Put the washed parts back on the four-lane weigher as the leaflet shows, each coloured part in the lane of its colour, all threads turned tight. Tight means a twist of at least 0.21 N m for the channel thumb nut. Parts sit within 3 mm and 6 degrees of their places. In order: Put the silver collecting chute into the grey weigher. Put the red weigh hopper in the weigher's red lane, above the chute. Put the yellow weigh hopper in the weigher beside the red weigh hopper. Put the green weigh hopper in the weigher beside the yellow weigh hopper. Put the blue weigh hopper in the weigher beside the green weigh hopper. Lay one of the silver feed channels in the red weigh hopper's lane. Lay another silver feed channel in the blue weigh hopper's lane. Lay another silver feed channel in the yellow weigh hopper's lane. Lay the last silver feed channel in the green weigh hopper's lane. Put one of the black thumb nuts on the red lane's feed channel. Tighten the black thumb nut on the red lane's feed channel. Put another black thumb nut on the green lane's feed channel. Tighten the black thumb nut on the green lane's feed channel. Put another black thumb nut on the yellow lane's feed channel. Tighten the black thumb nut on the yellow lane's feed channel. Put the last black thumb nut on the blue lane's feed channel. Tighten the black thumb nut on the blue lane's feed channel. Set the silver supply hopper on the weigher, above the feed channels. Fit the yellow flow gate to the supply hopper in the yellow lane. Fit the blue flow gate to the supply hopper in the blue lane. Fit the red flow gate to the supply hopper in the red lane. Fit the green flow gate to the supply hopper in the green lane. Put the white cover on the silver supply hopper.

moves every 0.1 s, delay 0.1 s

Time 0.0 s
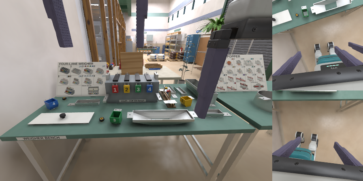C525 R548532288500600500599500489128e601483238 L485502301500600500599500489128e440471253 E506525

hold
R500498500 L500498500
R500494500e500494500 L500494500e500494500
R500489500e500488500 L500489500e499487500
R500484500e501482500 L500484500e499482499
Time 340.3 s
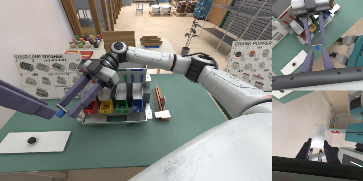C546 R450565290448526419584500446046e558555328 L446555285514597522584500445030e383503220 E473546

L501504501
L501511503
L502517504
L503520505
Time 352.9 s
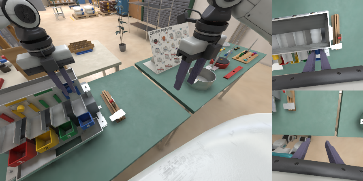C546 R547570323500600500589500546059e613533305 L433580323500600500582500557017e404508254 E473546

hold
hold
hold
hold
hold
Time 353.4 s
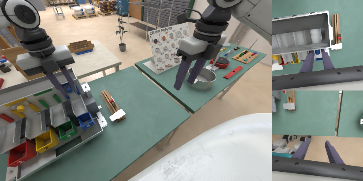C546 R547570323500600500589500546059e613533305 L433580323500600500582500557028e404508254 E473546

L500499500
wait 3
R499493500 L500493500
R496488501500502500500 L500484499
R486497504498507501500 L498475496
R475511508496513501500 L495472489500501500500
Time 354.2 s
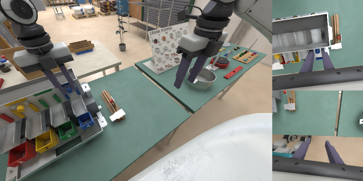C546 R545567324500600500590501543059e610532308 L433575323500600500582500557028e404505253 E473546

R465524512495519501500 L486480473500502500500e482486475
R458530513494522501500 L479491456500502500500e470489461
R454533513494524502500 L475498446499502499500e464496453
R452534514494524502500 L474501444499503499500e465501450
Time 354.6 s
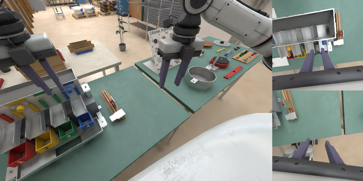C546 R529577329497600491599504516059e599535318 L427568309500600501584500555028e393501237 E473546

R452534515494524502500 L474502443499503500500e469504448
R452534516495525502500 L473502443499503500500e473508446
R452534516495525503500 L473502443499503500500e477512445
R452534516494525503500 L474502443499503500500e481516444
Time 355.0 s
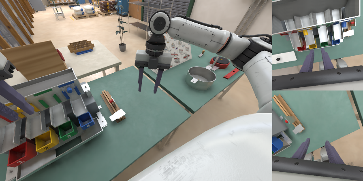C546 R509593335490598484597506478059e584541325 L415568284500600501586499551028e380504213 E473546

R452534516494525503500 L474503443499503500500
R452534516495525502500 L474503444498503500500
R452534516495525502500 L476502449498502500500
R453533516495524503500 L479502456499502500500
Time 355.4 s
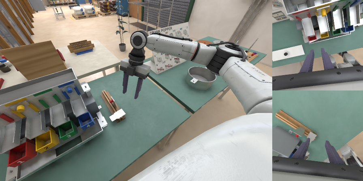C546 R488607342481596480582504444059e568549328 L404569260500600501588499547028e375515189 E473546

R457530515495522503500 L484502466
R463526514496519502500 L489501477
R472519511497515502500 L494500489498501500500
R482513508499510501500 L498500496
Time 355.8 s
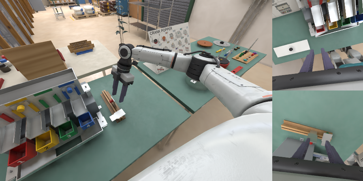C546 R470620348473594479561500421059e555555328 L398570247501600501589499546028e375523178 E473546

R491506505500505501500
hold
hold
R500500500
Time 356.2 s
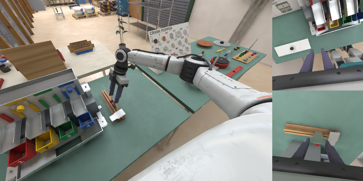C546 R467622349471593480556500417059e553556328 L398570247501600500589500545028e375523178 E473546

R500502500
R500510500
R500518500e498504499
R500519499
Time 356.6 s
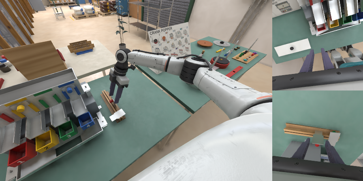C546 R467625349470593480556500417059e553557327 L398570247501600500589500545028e375523178 E473546

R499515500
R500510500
hold
hold
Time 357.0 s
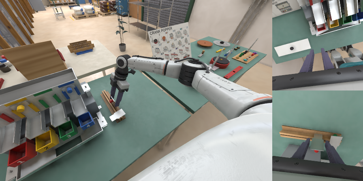C546 R467631349470593480556500417059e552559327 L398570247501600500589500545028e375523178 E473546

hold
R500499500500500500494
hold
R500500500
hold
R500500500500500500494
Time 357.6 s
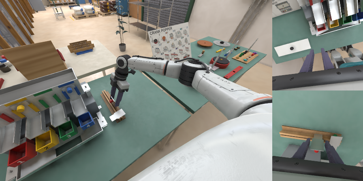C546 R467631349470593480556500417053e552559327 L398570247501600500589500545028e375523178 E473546

hold
R500500500500500500494
hold
hold
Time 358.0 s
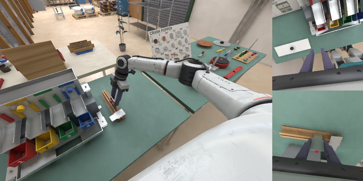C546 R467631349470593480556500417046e552559327 L398570247501600500589500545028e375523178 E473546

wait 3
R500493500 L500500500500500500503
R500485500
R500476498
R500469493499499501500 L502500501
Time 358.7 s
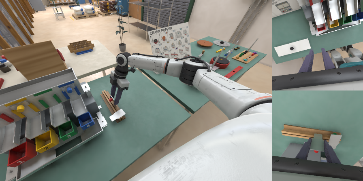C546 R467625349470593481556501417046e554556327 L398570247501600500589500545031e375523178 E473546

R500462481497495504500 L508500506502504500500
R501458466495490507500 L515500513504510500500
R502458455493487507500e516490502 L525500521507515500500
R501459451491487507500 L533500528509520500500e501483516
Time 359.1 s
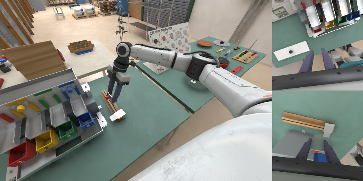C546 R467607336466589471566501425046e560552328 L404570253501600505594497533031e375520182 E473546

R497464448491488506500 L540500534510524500500
R493469446493489506500 L545500538511527499500
R485472445495491506500 L548500539512529499500
R479474447496492506500 L548500538513529499500
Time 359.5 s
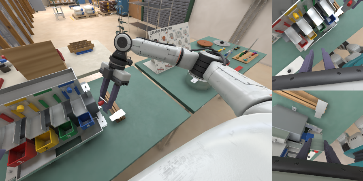C546 R464593312464583458577501436046e561551329 L423570268506598519600495493031e376512194 E473546

R475479454495493505500 L546500536512527498500e504489531
R474485463494493503500 L542499533511524498500e506490530
R479491473495494502500 L534499528509520499500e504494525
R485495482497496501500 L526499522507515499500
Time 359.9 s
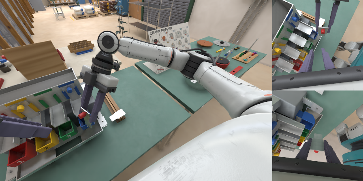C546 R454586296465578448583501444046e550551328 L441570282516594530591498458031e378507208 E473546

R492497491498499501500 L519500516506511499500
L514499512505509499500
L508499506
L503500502
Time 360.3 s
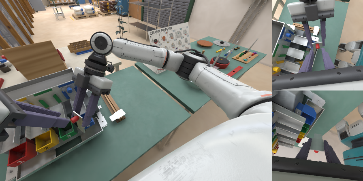C546 R452585293465577446584500445046e548552328 L448570287521592533584500446031e379508213 E473546

L500500500500500500500
hold
L500501500
L501507502500501500500
L503514505
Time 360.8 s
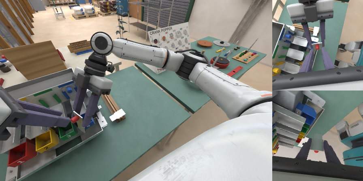C546 R452585293464577446584500445046e548552328 L448570287521592533584500446031e379508214 E473546

L503518507500501500500
L504519507
L503516505e502501508
L503512504
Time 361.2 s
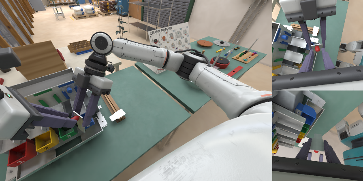C546 R452585293465577446584500445046e548552328 L449578290522592533583500445031e379510218 E473546

hold
hold
L500500500
hold
L500500500500500500494
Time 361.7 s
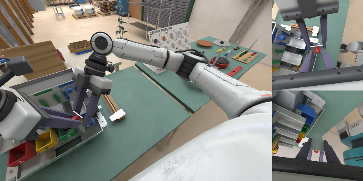C546 R452585294465577446584500445046e548552328 L450580291522592533583500445031e379510219 E473546

hold
hold
L500500500500500500494
hold
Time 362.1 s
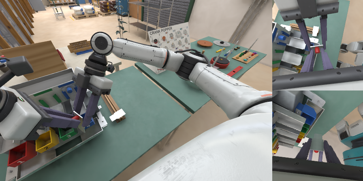C546 R452585293465577446584500445046e548552328 L450580291522592533583500445019e379510219 E473546

L500500500500500500494
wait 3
L500500500500500500494
hold
hold
R500500500500500500513
hold
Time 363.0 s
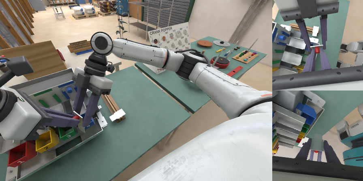C546 R452585293465577446584500445046e548552328 L450580291522592533583500445017e379510219 E473546

hold
hold
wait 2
E508498
E532492
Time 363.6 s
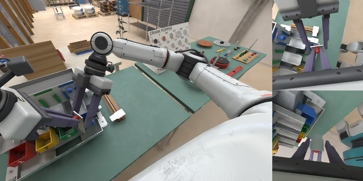C546 R452585294464577446584500445059e549552328 L450580291522592533583500445017e379510219 E473546

E564484
E595477
E612473
E610473
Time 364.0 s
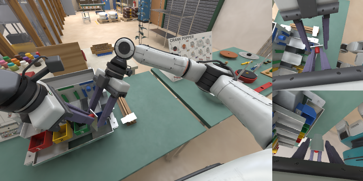C542 R471587304451577458565500424059e574553310 L469582302530592525565500424017e381511253 E489542

E590478
E556487
hold
hold
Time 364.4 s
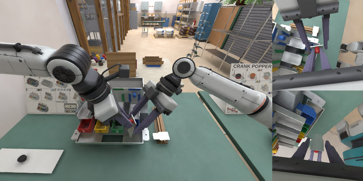C537 R500589308439577479534500406059e598555278 L497584307537592513533500406017e398513293 E510537

hold
hold
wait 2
R505495501
R510489503
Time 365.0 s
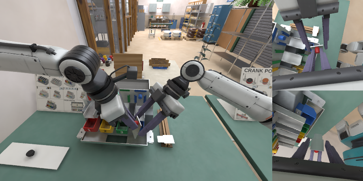C537 R502589308439577480532500405059e600555275 L499584307537592512531500405017e399513295 E511537

R515482505
R521478504501498499500
R534481495503493497500
R546486486506488494500
